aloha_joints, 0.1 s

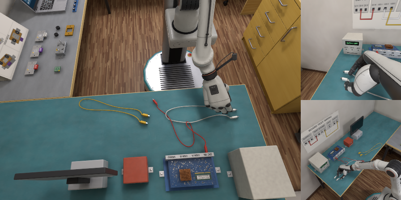R joints 3 18 123 -72 -29 112, 642 125 58, 6 57 -82, 99 -11 -1, 14, tips 21 39 176, 22 86 178, 9 62 105, -14 57 94, -30 55 85. Torso joints 465. Base. Camera 961 -253 841, -44 -1 -90, 7 100 -4
[0.055, 0.316, 2.155, -1.264, -0.514, 1.957, 0.10, 0.021, 0.039, 0.176, 0.022, 0.086, 0.178, 0.009, 0.062, 0.105, -0.014, 0.057, 0.094, -0.030, 0.055, 0.085, 0.465, 0.000, 0.000, 0.000]

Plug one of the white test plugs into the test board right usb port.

[0.055, 0.316, 2.155, -1.264, -0.514, 1.956, 0.07, 0.021, 0.040, 0.175, 0.022, 0.082, 0.177, 0.009, 0.062, 0.106, -0.014, 0.057, 0.093, -0.030, 0.055, 0.085, 0.465, 0.000, 0.000, 0.000]
